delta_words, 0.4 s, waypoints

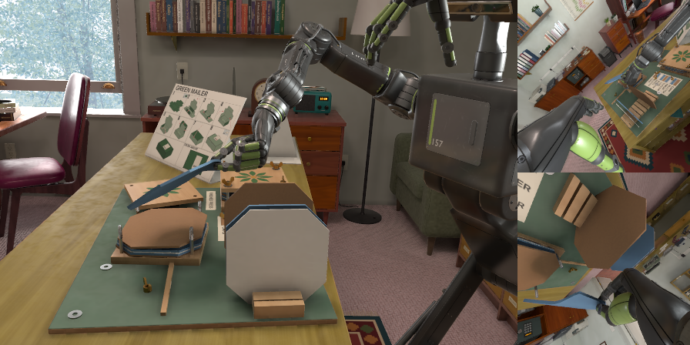R -73 269 899, -90 24 -35, 42 63 -65, 0, tips 15 40 124, 17 53 126, 6 45 63, -10 42 56, -22 42 51. L 233 49 741, 0 100 0, 99 0 -14, 96, tips 15 12 123, 21 -106 124, 4 -106 125, -13 -107 122, -28 -104 102. Base. Camera 508, 1 31 95, 100 -2 0

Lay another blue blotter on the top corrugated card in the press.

R left 13 down 12 away 37 tipaway 15 ccw 11 tipleft 8t506522490i504477489m500500500r500501500l500500500 L left 1 tipaway 0 B500500500
